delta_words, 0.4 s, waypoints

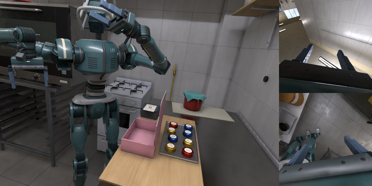R -465 232 698, 0 100 0, -85 0 -52, 110. L -152 -87 618, -80 -31 -52, 60 -31 -73, 76. Base. Camera 529, 3 31 95, 100 -10 0

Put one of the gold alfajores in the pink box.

R right 0 L right 116 up 11 near 68 tipaway 13 ccw 17 tipleft 23 B500500500
